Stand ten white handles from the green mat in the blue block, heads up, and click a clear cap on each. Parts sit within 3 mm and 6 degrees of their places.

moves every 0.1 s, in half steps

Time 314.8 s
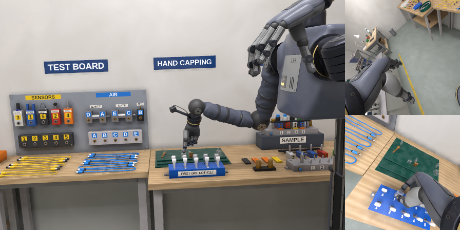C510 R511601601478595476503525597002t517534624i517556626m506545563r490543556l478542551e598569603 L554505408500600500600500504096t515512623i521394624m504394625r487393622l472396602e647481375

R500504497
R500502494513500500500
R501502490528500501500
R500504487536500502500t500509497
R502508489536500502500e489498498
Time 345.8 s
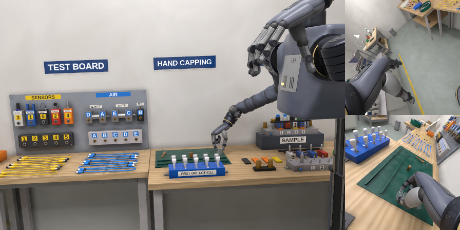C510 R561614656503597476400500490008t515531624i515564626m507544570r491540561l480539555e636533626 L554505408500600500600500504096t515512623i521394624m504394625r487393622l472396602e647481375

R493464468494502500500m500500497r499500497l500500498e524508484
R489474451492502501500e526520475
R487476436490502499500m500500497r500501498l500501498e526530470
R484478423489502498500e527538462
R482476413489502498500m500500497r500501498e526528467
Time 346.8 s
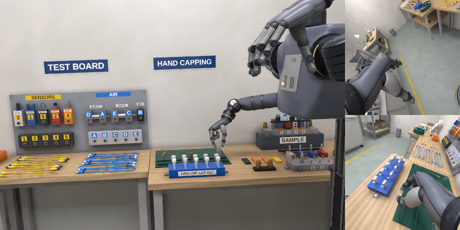C510 R553600616503592460400500494009t515531624i515564626m507545563r490541557l478541551e648543612 L554505408500600500600500504096t515512623i521394624m504394625r487393622l472396602e647481375

R480476409490502499500
R482484419489502501500
R486494430487502500500
R489500446490502499500
R493502459493500499500
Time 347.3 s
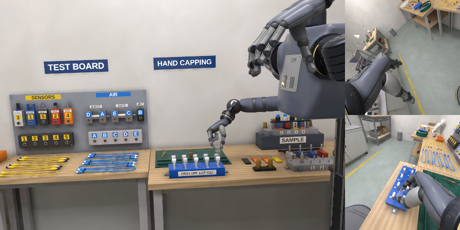C510 R548596595502587451400500496009t515531625i515564626m507545563r490543556l478542551e649547608 L554505407500600500600500504096t515512623i521394624m504394625r487393622l472396602e647481375

R495508478
R499514492
R500510500
hold
hold
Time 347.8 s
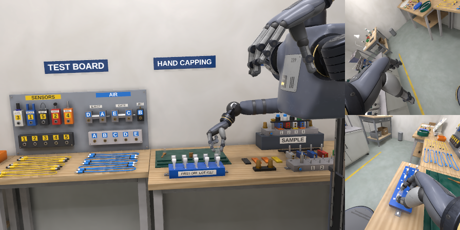C510 R548598592503587450400500496009t515531625i515564626m507545563r490543556l478542551e648549607 L554505408500600500600500504096t515512623i521394624m504394625r487393622l472396602e647481375

R500500500
hold
R501504498500502503500
R503510497
R503512497
R500510500502500501500
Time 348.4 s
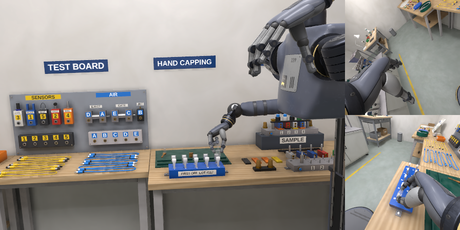C510 R548600591501587450400499496009t515531625i515564626m507545563r490543556l478542551e649550605 L554505408500600500600500504096t515512623i521394624m504394625r487393622l472396602e647481375

R500506500
R500504497
R501502493513500500500
R501500490528500501500
R500502487536500502500
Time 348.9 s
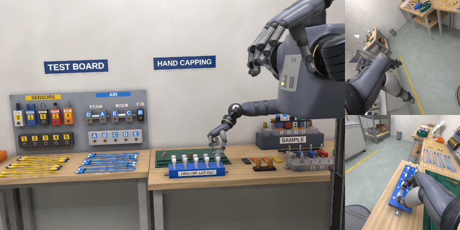C510 R548601591501591459400499496009t515531625i515564626m507545563r490543556l478542551e650549605 L554505408500600500600500504096t515512623i521394624m504394625r487393622l472396602e647481375

R500504487536500502500
R502508491526500501500
R501510498
R499512502
R500512503
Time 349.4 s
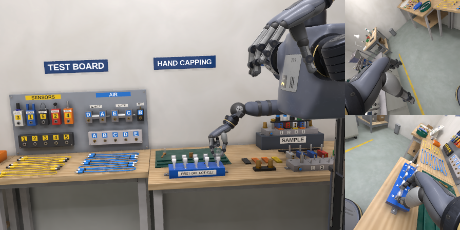C510 R548603590500597476400499496009t515531625i515564626m507545563r490543556l478542551e651550602 L554505407500600500600500504096t515512623i521394624m504394625r487393622l472396602e647481375

R502512501
R500510500
R500510500
hold
hold
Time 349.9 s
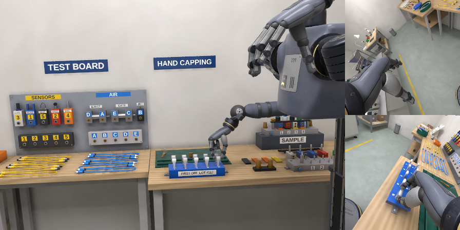C510 R548606590500597476400499496009t515531625i515564626m507545563r490543556l478542551e651551602 L554505407500600500600500504096t515512623i521394624m504394625r487393622l472396602e647481375

Rt501508498
Rt501504499i501496499
Rt500499500i500501500
Rt500498500i500502500
Rt500497500i500503500
Rt500496500i500504500
Rt500495500m500499503r500498502l500499502
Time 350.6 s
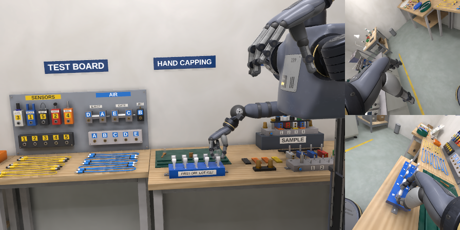C510 R548606590500597476400499496014t515528625i515568626m507545563r490543556l478542551e651551602 L554505408500600500600500504096t515512623i521394624m504394625r487393622l472396602e647481375

Ri500502500m500499507r500499504l500499503
Rt500498500m500498508r500497505l501497504
Rm499499507r500499506l501498505
Rl500500504
Ri500499500r500500504l500500503
